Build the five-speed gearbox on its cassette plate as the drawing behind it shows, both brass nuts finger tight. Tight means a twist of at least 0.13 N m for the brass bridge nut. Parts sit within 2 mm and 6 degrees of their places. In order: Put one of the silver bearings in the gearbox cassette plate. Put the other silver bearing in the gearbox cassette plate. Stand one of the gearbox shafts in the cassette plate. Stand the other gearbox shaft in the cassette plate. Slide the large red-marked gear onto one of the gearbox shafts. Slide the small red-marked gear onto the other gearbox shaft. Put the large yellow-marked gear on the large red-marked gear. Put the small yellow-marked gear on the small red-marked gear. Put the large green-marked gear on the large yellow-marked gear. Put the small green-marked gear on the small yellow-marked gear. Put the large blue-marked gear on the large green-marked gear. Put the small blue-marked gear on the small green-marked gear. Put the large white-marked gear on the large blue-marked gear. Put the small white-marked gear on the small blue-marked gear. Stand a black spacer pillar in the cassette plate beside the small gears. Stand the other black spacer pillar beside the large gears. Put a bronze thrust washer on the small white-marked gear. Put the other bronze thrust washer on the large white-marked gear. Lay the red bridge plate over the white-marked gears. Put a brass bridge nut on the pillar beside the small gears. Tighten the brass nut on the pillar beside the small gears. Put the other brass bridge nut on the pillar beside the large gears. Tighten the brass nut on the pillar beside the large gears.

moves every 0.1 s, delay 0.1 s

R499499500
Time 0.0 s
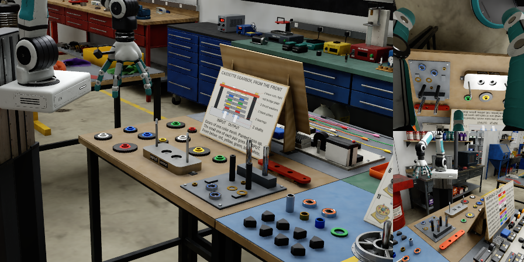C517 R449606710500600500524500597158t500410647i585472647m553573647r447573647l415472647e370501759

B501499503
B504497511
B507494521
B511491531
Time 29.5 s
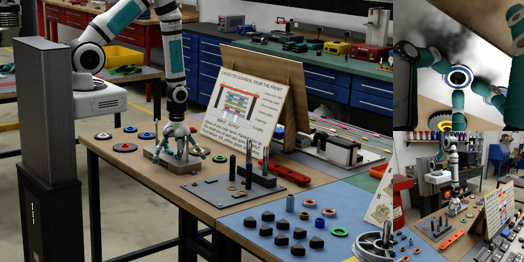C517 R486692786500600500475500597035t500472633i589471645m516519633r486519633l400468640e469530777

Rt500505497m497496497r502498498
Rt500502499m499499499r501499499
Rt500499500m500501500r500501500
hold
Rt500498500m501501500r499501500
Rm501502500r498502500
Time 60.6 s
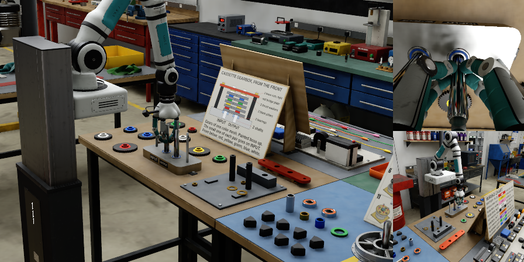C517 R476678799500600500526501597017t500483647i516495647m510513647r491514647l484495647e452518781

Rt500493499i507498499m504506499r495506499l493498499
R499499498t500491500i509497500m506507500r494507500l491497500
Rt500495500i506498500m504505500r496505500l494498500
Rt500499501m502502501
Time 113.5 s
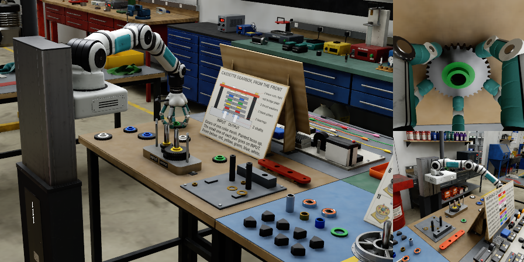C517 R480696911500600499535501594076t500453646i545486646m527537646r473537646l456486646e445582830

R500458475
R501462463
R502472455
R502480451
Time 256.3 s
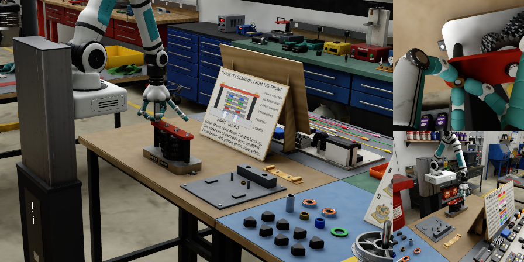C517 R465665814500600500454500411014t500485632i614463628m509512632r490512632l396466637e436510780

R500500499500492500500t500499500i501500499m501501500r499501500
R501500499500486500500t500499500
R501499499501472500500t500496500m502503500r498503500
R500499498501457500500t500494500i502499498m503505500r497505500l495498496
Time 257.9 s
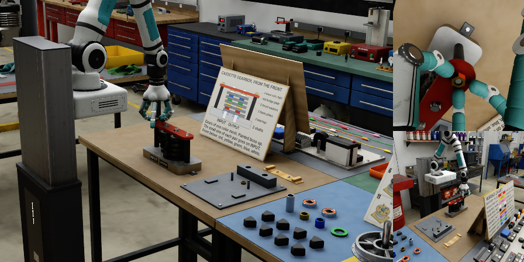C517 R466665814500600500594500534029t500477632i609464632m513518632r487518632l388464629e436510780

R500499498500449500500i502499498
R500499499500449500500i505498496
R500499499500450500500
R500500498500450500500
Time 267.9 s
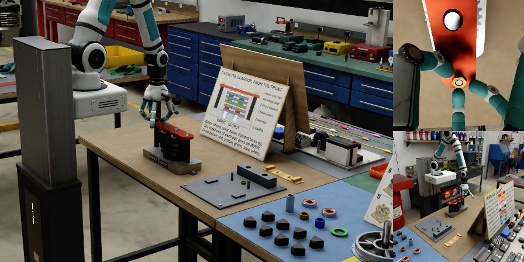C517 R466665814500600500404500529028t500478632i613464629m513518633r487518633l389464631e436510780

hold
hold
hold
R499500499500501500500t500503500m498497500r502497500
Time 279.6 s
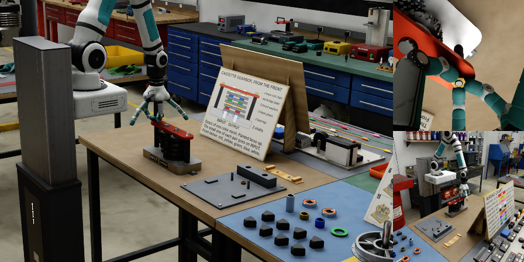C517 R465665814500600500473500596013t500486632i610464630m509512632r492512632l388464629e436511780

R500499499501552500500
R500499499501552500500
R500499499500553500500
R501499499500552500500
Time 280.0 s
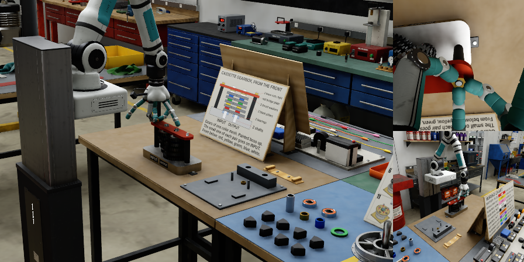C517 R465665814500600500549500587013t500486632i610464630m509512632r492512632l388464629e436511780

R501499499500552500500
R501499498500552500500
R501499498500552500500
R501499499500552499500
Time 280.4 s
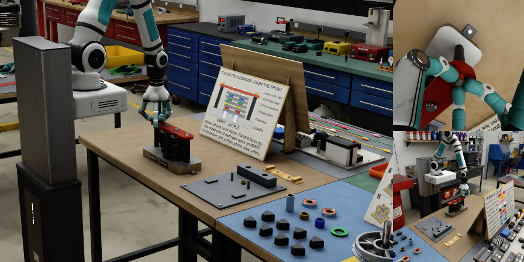C517 R465665814500600499597500526013t500486632i610464630m510512632r492512632l388464629e437511780

R501499499500552499500
R501499498501552500500
R501499498501553500500
R501499498500553500500
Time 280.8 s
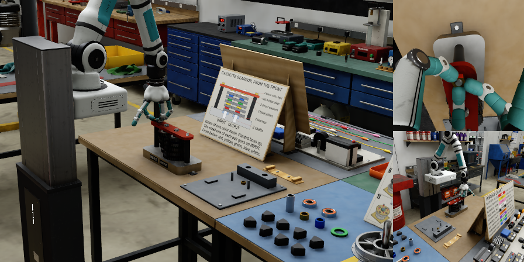C517 R465665814500600500586500449013t500486632i610464630m509512632r492512632l388464629e437511780

R500499498500552500500
R500499498500552499500
R500499498500552499500
R500499498500552500500
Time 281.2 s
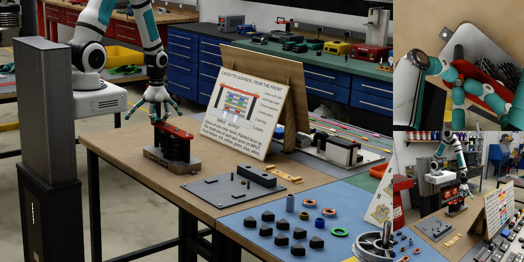C517 R465665814500600500524500403013t500486632i610464630m509512632r491512632l388464629e437511780

R500499498500552500500
R500499498500548500500
R500499498500530500500
hold
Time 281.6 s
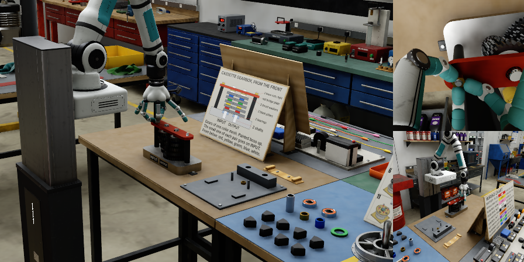C517 R465665814500600500453500412013t500486632i610464630m509512632r491512632l388464629e437511780

R500499498500501500500
hold
Rt500509493i501500499m494492493r505493494
Rt500503498m498497498r502497498
R500499498500497500500t500499500i501500500m500501500r500501500
R500499498500496500500i501500500
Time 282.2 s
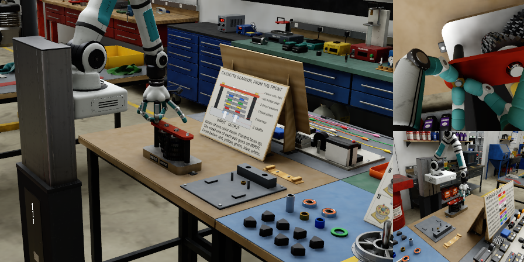C517 R465665814500600500450500414013t500485632i610464631m509512632r491512632l388464629e437511780

R500499498500495500500t500499500m501501500r500501500
R500499499500492500500i499500500r500501499
R500499499500486500500t500497499i499500500m502502499r498503499
R500499499500471500500t500493499i500500499m504505500r496506499
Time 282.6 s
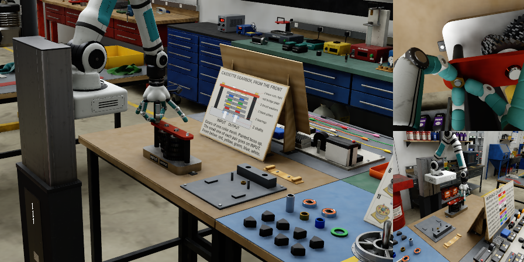C517 R465665814500600500457500410017t500484633i611464630m510514633r490513633l388464629e437511780

R500499499500456500500t500494500i501499500m503504500l499500500
R500499498500450500500i500500501r498503501
R500499498500449500500i500500501
R500499498500449500500i502500499
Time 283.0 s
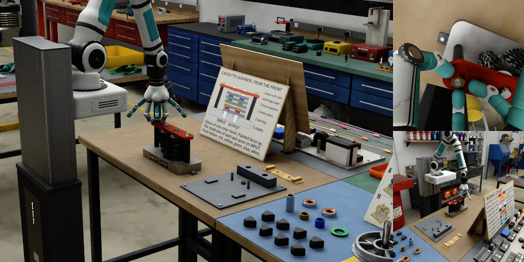C517 R465665814500600500514500401029t500477632i611464630m513518632r486518632l387464629e436511780

R500500499500449501500
R500500499500449501500
R500499498500449500500
R500499498501449500500
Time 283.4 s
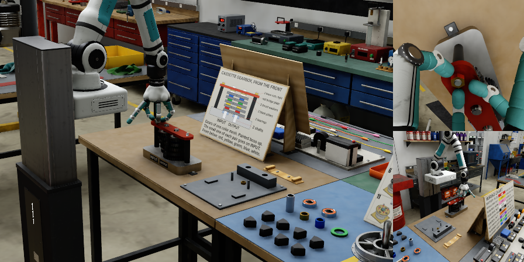C517 R465665814500600499580500440029t500477632i613464629m513518633r486519633l387464629e437511781

R500499499501449500500
R500499498500449500500
R499499498500449500500
R499499499500449500500
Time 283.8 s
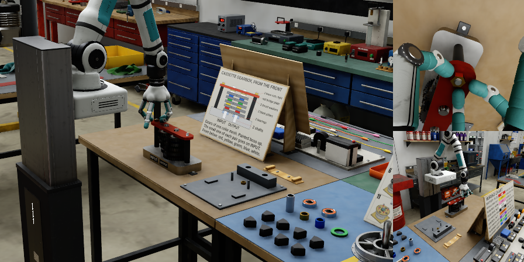C517 R466665814500600500599500513029t500477632i613464629m513518633r486519633l387464629e437511780

R500499499500449500500
R500499499500448500500
R500500498500449500500
R500500498500449500500
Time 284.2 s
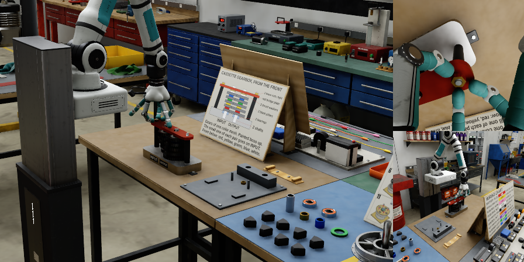C517 R465665814500600500561500579029t500477632i613464629m513518633r486519633l387464629e436511780

R500499498500449500500
R500499499500449500500
R500499499500449500500
R500499498500449500500
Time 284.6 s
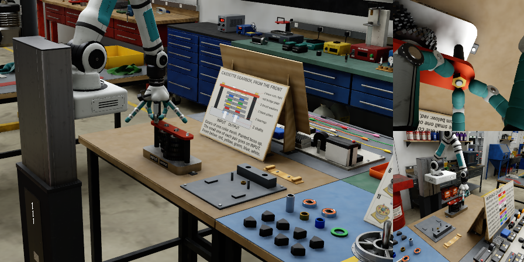C517 R465665814500600500488500599029t500477632i613464629m513518633r486519633l387464629e437511780

R500499498500449500500
R500499498500449500500
R500499499500449500500
R500499499501449500500
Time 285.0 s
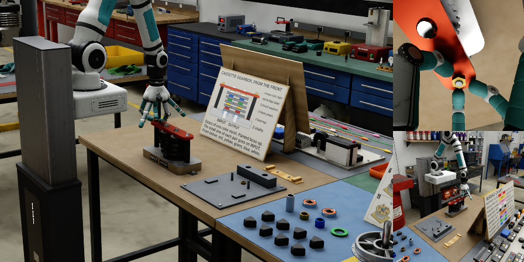C517 R465665814500600500422500562029t500477632i613464629m513518633r486519633l387464629e437511780

R500499499501452500500
R500499498500470500500
hold
R500500498500499500500
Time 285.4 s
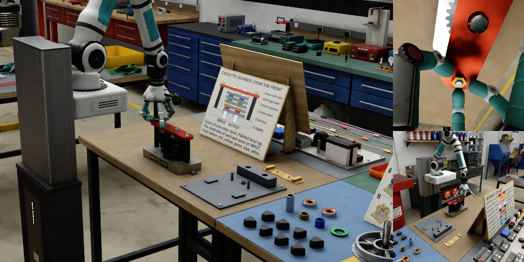C517 R465665814500600500400500503029t500477632i613464629m513518633r486519633l387464629e437511780

hold
R500499499t500502500m499499500r501498500
R499499499500501500500t500505500m497496500r503496500
R499499499500502500500r503496500
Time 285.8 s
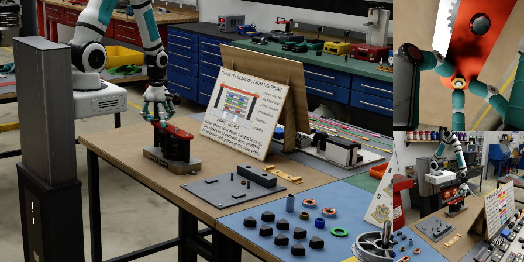C517 R466665814500600500400500502029t500477632i613464629m513518633r487518633l387464629e437511780

R500499498500503500500t500505500m497496500r503496500
R500499498500503500500t500505500m497496500r503496500
R500499498501503500500t500505500m497496500r503496500
R500499499501502500500t500502500m500500499r503496500
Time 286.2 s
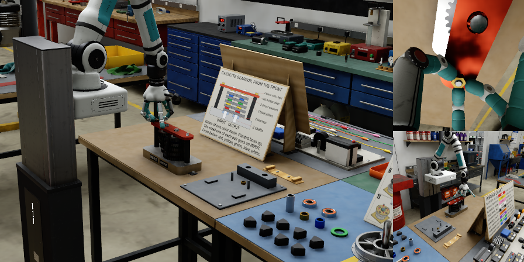C517 R465665814500600500400500505017t500484633i613464629m510514633r490514633l387464629e437511780

R500499499500501500500t500503497i499500500m498497497r502497497l501500501
Rt500510491i497501503m494491491r506492491l505501504
R500500498t500516485i494502505m490486487r509487486l506501505
Rt500513490i494502505m492489491r507490491l506502505
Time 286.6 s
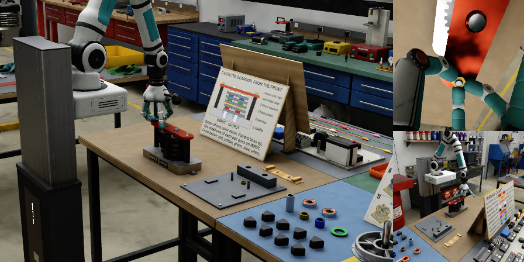C517 R465665814500600500400500507013t500485632i612464630m509512632r492512633l388464630e437511780

Ri504498496l498499497
Ri504498495
hold
Ri501500498
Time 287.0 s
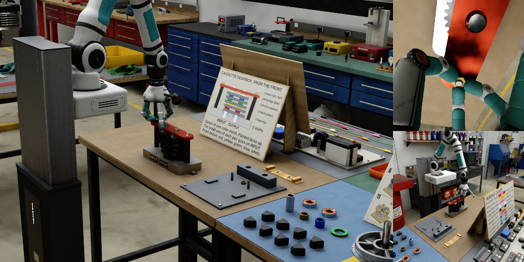C517 R465665814500600500400500507013t500486632i611464630m509513632r492512632l391464632e437511780

Ri501500499
hold
Rl499500499
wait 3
R500499498500522500500
R500499498500543500500
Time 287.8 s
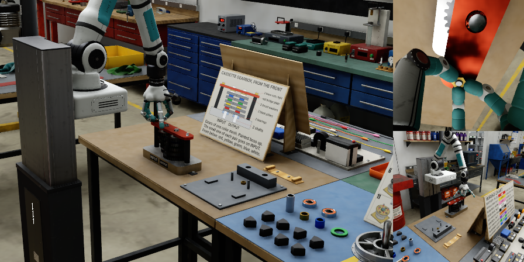C517 R465665814500600500401500512013t500486632i612464629m509513632r492512632l390464630e437511780

R500499498500550500500
R500499498500551500500
R500500498500551500500
R500500498500551500500
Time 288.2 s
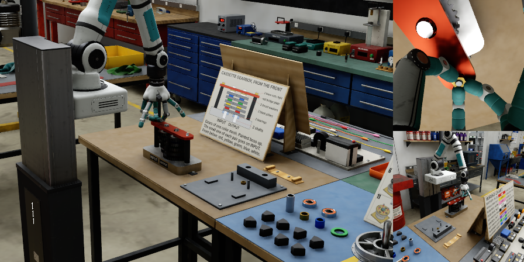C517 R465665814500600500436500577013t500486632i612464629m509513632r492512632l390464630e437511780

R500499499500550499500
R500499499500550499500
R500500499501551500500
R500500499501551500500
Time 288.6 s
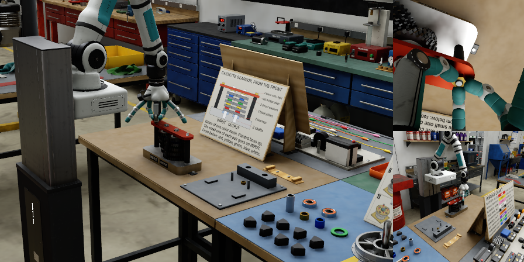C517 R465665814500600500507500600013t500486632i612464629m509512632r492512632l390464630e436511780

R500500499500550500500
R500500499500550500500
R500500499500551500500
R501500499500551500500
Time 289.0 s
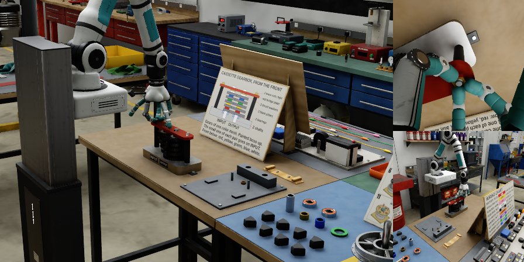C517 R465665814500600500575500567013t500486632i612464629m509512632r492512632l390464630e437511780

R501500499500551500500
R501500499500551499500
R501500499500550499500
R501500499501550500500
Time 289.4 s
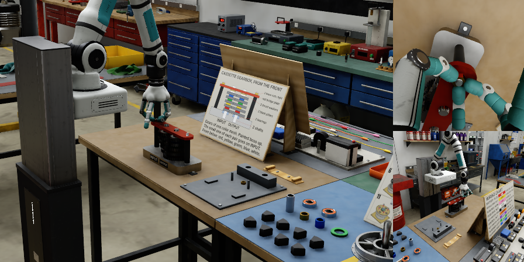C517 R465665814500600499600500495013t500486632i612464629m509512632r492512632l390464630e437511781

R501500499501546500500
R501500499500527500500
R501500499500509500500
hold
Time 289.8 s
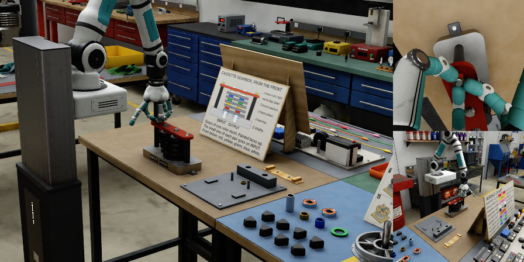C517 R465665814500600500584500446013t500486632i612464629m509512632r492511632l390464630e437511781

hold
R501500498500498500500t500509493m494492494r505493494l499500499
R501500498500497500500t500503498m498498498r502498498l499500500
R501500499500496500500t500499500m500501500r500501500l499500500
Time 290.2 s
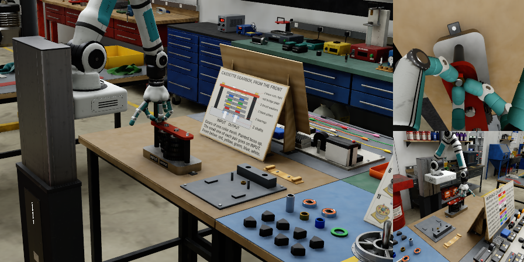C517 R465665814500600500584500446013t500485632i612464629m509512632r492511632l390464630e437511780

R501500499500495500500m501501500l501500500
R500499498500492500500t500499500m501501500r500501500
R500499498500486500500m501501500r499501500
R500499499500477500500t500497499m502503500r498503499
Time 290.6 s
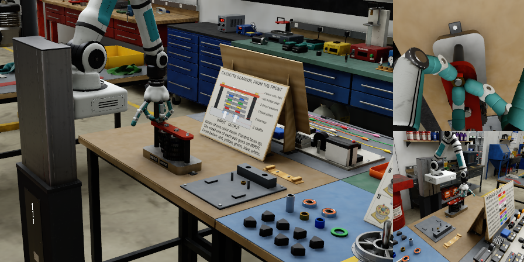C517 R465665814500600500589500455016t500483633i612464629m509514632r491513633l391465631e437511780

R500500499500469500500t500493499m504505500r496505500l498499499
R500500498500466500500i501500500m503504500l499500500
R500499498500468500500t500497500i500500501l497499498
R499499499500480500500i500500501r499502500l497499499
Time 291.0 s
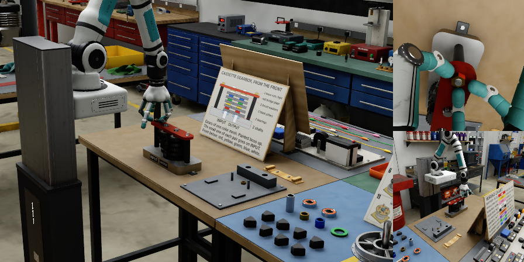C517 R466666814500600500600500499028t500477632i613463629m512518632r487517633l390464631e437511781

R499499499500493500500
hold
hold
R500499498500501500500t500503500m498497500r502497500
R500499498500502500500t500505500m498496500r503496500
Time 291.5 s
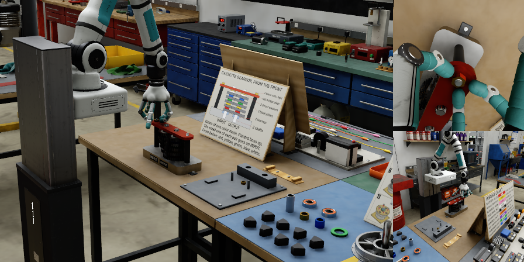C517 R465666814500600500599500511029t500477632i613464629m513518632r487518633l387463629e437511781

R500499499501503500500m497496500r503496500
R500499499501503500500t500504500m497496500r503496500
R500500498500503500500t500504500m497496500r503496500
R500500498500503500500t500504501m497496500r503496500
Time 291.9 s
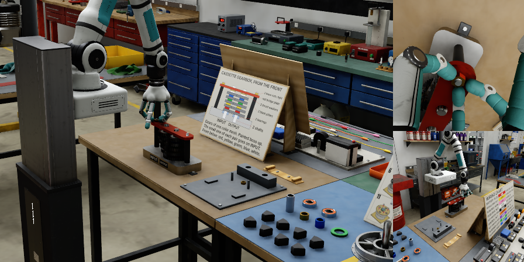C517 R465665814500600500600500508019t500482632i613464630m510514633r490514633l387463629e437511780

Rt500499500m500499500r501498500
Rt500506495i499500501m496495495r504495495l502501502
Rt500513488i496501503m492490489r507489489l505502504
Rt500518484i493502506m490486485r510486485l506502505
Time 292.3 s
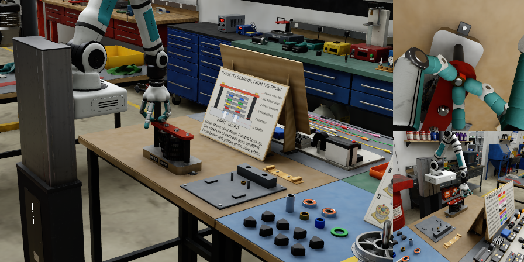C517 R465665814500600500600500505014t500484632i612464630m509512633r492512633l388463630e437511780

Ri504499495m490487487l498499497
Ri504499496l497499496
Rt500517486i503499496
hold
